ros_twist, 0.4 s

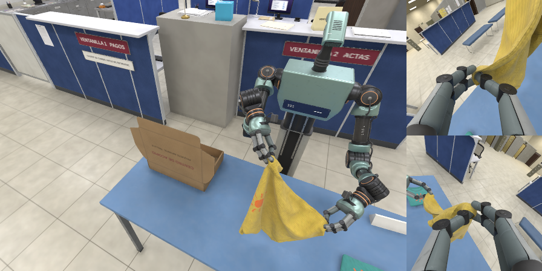R 678 -80 588, 70 55 -46, 72 -54 44, 0, tips 0 -7 146, 12 2 147, -12 1 146. L 679 186 342, 78 -51 -36, -63 -63 -46, 0, tips 0 8 146, 12 -4 148, -12 -1 146. Base. Camera 1195 -53 1122, -66 -35 -67, -45 89 -2

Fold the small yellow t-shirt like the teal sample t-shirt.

right_twist: {linear: {x: -0.021, y: -0.042, z: -0.034}, angular: {x: -0.21, y: -0.09, z: 0.10}}
right_gripper: {position: 0.000}
right_thumb: {thumb_x: 0.000, thumb_y: 0.000, thumb_z: 0.000}
right_index: {index_x: 0.000, index_y: 0.000, index_z: 0.000}
right_middle: {middle_x: 0.000, middle_y: 0.000, middle_z: 0.000}
left_twist: {linear: {x: -0.023, y: 0.042, z: 0.082}, angular: {x: 0.26, y: -0.03, z: -0.14}}
left_gripper: {position: 0.000}
left_thumb: {thumb_x: 0.000, thumb_y: 0.000, thumb_z: 0.000}
left_index: {index_x: 0.000, index_y: 0.000, index_z: 0.000}
left_middle: {middle_x: 0.000, middle_y: 0.000, middle_z: 0.000}
cmd_vel: {linear: {x: 0.000, y: 0.000}, angular: {z: 0.000}}
